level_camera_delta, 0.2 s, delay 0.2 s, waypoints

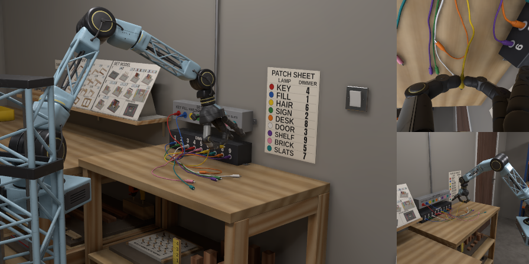R 91 465 2118, 26 96 -5, 63 -13 77, 4, tips 0 -16 157, 30 122 160, 0 11 160, -30 126 155. Base. Camera 573, 0 19 98, 100 -1 0

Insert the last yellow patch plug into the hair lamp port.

R463480543506475498496t500521486i500500500m500465471r500500500 B500500500
